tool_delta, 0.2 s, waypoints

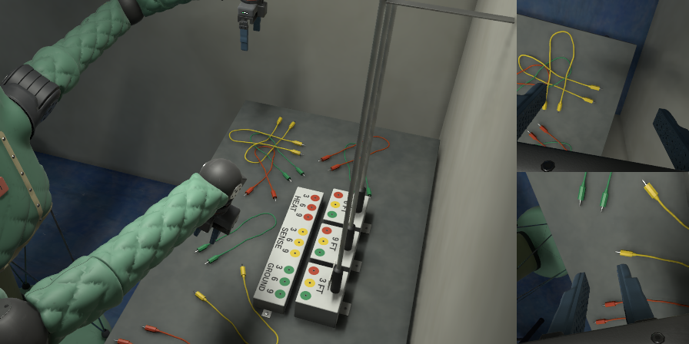R -104 1049 927, -19 97 16, 89 24 -38, 30. L -9 947 1631, 0 100 0, 30 0 95, 110. Base. Camera 1249, 1 68 74, 100 -1 0

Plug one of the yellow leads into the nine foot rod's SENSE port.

R488506506502501520500 L500500500 B500500500
